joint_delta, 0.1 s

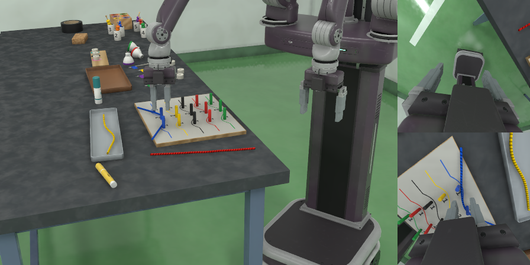R joints 22 45 31 68 11 33 -64, 516 -348 871, 11 7 -99, 56 -83 0, 30. L joints -12 25 29 110 0 17 12, 380 122 907, 0 0 -100, 0 -100 0, 94. Torso joints 747. Camera 1674 654 1470, -73 -54 -41, -59 81 -2

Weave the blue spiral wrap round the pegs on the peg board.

R517443497540458535499540
